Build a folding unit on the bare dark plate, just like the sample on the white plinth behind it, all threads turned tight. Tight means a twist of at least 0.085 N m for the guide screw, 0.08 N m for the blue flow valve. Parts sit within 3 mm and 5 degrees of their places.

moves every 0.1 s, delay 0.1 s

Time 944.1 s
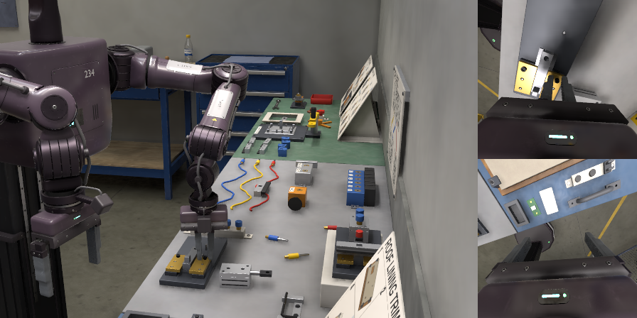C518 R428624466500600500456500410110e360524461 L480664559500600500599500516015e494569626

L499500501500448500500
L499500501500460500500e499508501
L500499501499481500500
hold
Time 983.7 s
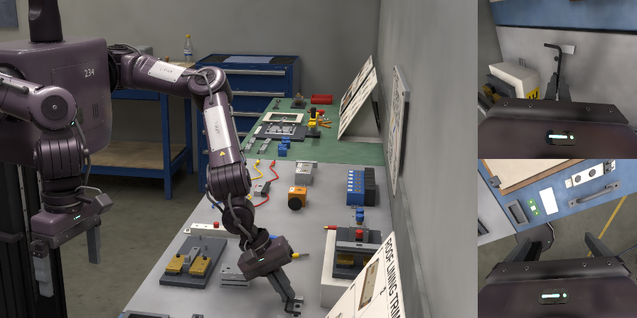C518 R428624466500600500456500410110e360523461 L528669520551586490416552517004e483566588

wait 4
L499498503
hold
hold
hold
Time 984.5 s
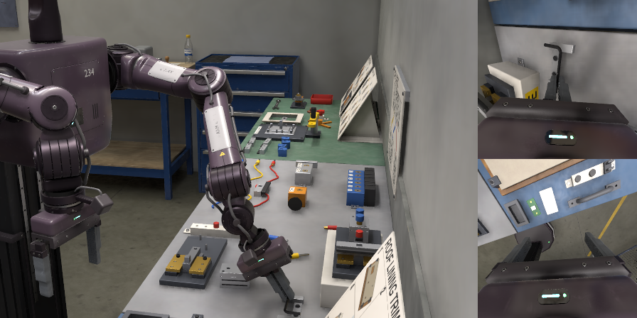C518 R428624466500600500456500410110e360523461 L528669520551586490416552517004e483566588

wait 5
L500501501499500499500
L500502502
L499503502500499499500
L499504502
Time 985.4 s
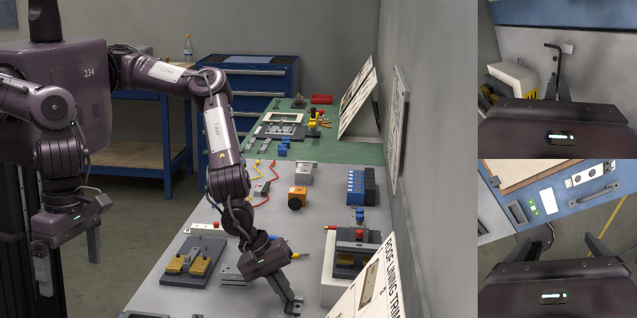C518 R428624466500600500456500410110e360523461 L528670520551585489417552517004e483567588

L499503502
L499502501
hold
hold
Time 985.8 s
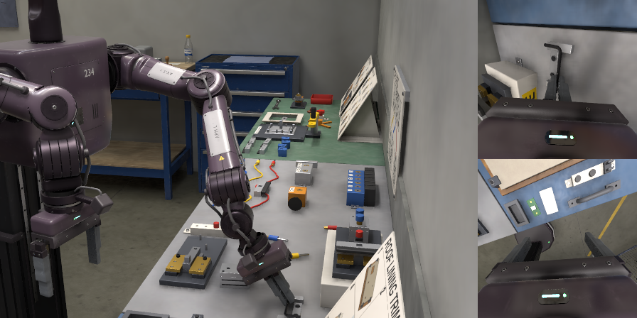C518 R428624466500600500456500410110e360523461 L528671520552585490417553516004e482568587

L499501502499500500510
L499501502500500501509
L499501502500500501500
hold
hold
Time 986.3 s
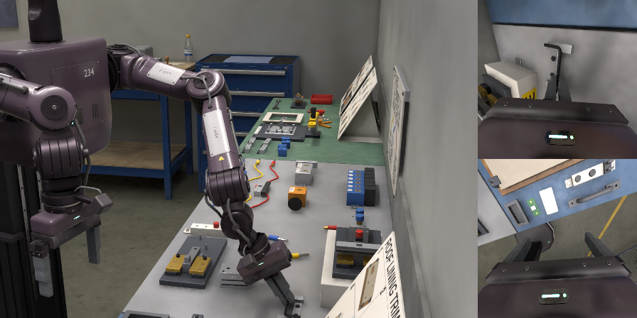C518 R428624466500600500456500410110e360523461 L528671520552585490417553517012e482568588

L500499501
hold
hold
hold
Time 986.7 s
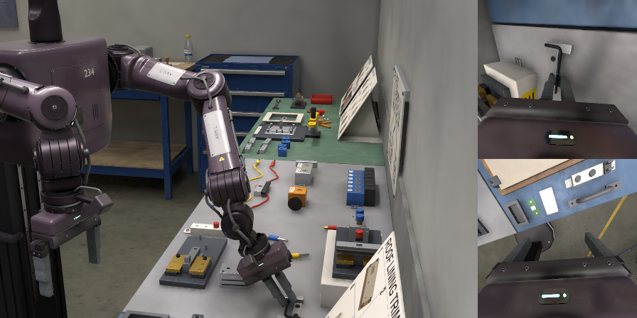C518 R428624466500600500456500410110e360523461 L528671520552585490417553516013e482568588

L496494502
L493488503
L492483503
L492479504500499500540
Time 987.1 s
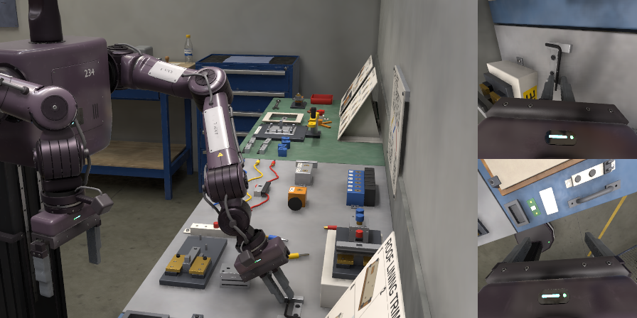C518 R428624466500600500456500410110e360523461 L526667520552585490417553516013e484564589

L492472507500494502540
L492468509500488504540
L487478515500477508540
L482491521500468511531
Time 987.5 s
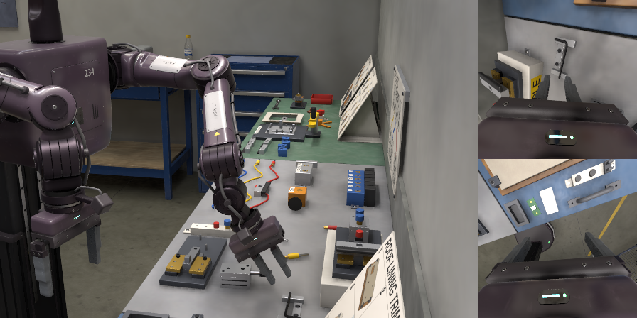C518 R428624466500600500456500410110e360523461 L522656524547588499412547499043e485559590

L479499523498464512500
L478501522496463512500e498506495
L478501521495463512500e499494497
Re503498500 L478500520494463511500e502486503
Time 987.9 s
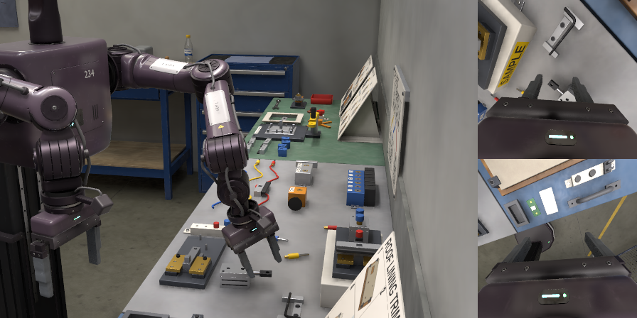C518 R428624466500600500456500410110e360524461 L513656533526596515419530449059e484560590

L478499520492463509500e506484513
L478500519491463508500e513493525
L479500517490464507500e516502534
L481502516490467506500
